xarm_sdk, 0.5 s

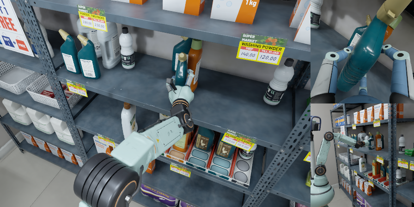R 681 5 505, 96 29 -1, 29 -96 3, 64, tips 0 -32 151, 38 24 146, -36 26 147. Base. Camera -38 -195 1071, 66 30 -69, 41 -91 0
arm.set_servo_cartesian([680.7, 5.2, 504.7, 118.6, -88.2, 78.3])
arm.set_gripper_position(386)
arm.move_thumb(0.0, -31.9, 150.8)
arm.move_index(37.6, 23.7, 145.9)
arm.move_middle(-36.1, 25.8, 146.6)
base.move(0.0, 0.0, 0.0)

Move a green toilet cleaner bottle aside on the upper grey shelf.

arm.set_servo_cartesian([700.4, 89.5, 505.6, 103.2, -88.5, 115.9])
arm.set_gripper_position(297)
arm.move_thumb(0.0, -10.6, 144.3)
arm.move_index(31.5, 8.8, 143.9)
arm.move_middle(-27.0, 11.7, 144.4)
